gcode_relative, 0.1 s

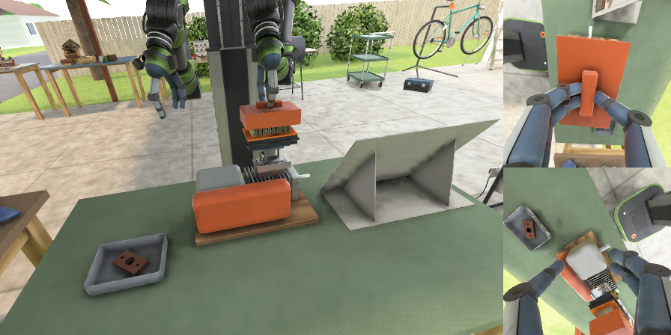R 518 -253 331, 0 1 -100, -90 44 0, 65, tips 0 -42 145, 12 40 146, -12 40 146. L 577 12 336, 2 -3 -100, 100 2 1, 14, tips 0 17 144, 12 -14 146, -12 -14 146. Base. Camera 1223 -143 532, -85 13 -52, 18 98 -6

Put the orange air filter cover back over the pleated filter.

T1 G91 G1 X0.0 Y0.0 Z0.0 A0.0 B0.0 C0.0 S65.8
T2 G91 G1 X-2.0 Y0.7 Z-1.8 A-0.6 B-0.8 C0.0 S0.0
